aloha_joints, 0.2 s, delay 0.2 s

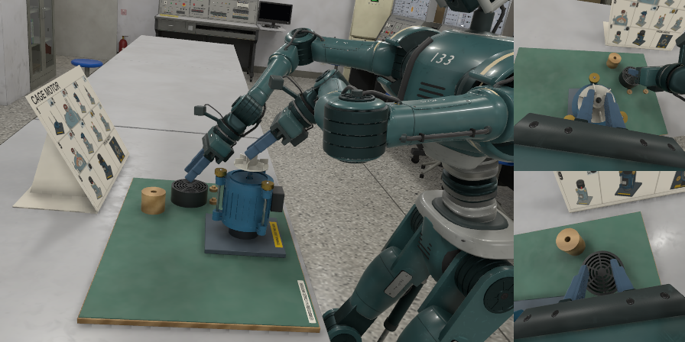R joints 90 43 -118 100 -136 49 80, 568 -204 88, 59 2 -81, 5 -100 1, 41. L joints 84 19 -92 121 -140 88 88, 443 -24 216, 66 -17 -73, -26 -97 0, 19. Torso joints 428. Base. Camera 571 962 540, -13 -93 -35, -99 10 11
[1.463, 0.328, -1.600, 2.108, -2.447, 1.538, 1.537, 0.18, 1.578, 0.742, -2.062, 1.748, -2.375, 0.847, 1.393, 0.37, 0.428, 0.000, 0.000, 0.000]

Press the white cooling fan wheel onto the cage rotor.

[1.458, 0.327, -1.605, 2.106, -2.454, 1.535, 1.538, 0.08, 1.578, 0.742, -2.062, 1.748, -2.376, 0.847, 1.393, 0.37, 0.428, 0.000, 0.000, 0.000]
